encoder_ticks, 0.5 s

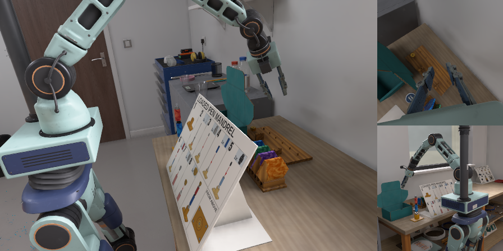R joints -3 41 -5 84 33 30 92, 731 58 232, 47 22 -86, 81 -49 32, 39. Torso joints 442. Base. Camera 237 -737 501, 18 90 -39, 97 -23 -9
2012,2519,1988,2999,2421,2393,3094,39,442,0,0,2048

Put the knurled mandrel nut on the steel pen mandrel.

2024,2788,2020,2611,2382,2686,3075,39,442,0,0,2048
